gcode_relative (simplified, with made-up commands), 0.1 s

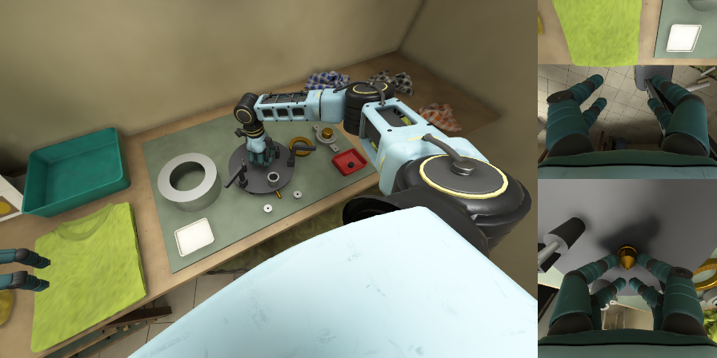R 477 -265 76, -20 -10 -98, 44 -90 0, 23, tips 18 -20 131, 19 20 131, -19 9 129, -19 -10 129. L 347 294 313, 0 -3 -100, -11 -99 3, 62, tips 19 39 131, 19 -39 131, -19 -39 131, -19 39 131. Base. Head -34 59. Camera 111 -37 665, 43 -29 -86, -56 -83 0

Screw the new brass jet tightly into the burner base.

T1 G91 G1 X3.1 Y-2.1 Z0.2 A-0.2 B0.1 C12.8 S24.1
T1 M100 (middle) 0.0 3.5 1.0
T1 M100 (ring) 0.0 -3.5 1.0
T2 G91 G1 X-0.3 Y0.3 Z0.0 A0.0 B0.0 C0.0 S62.1
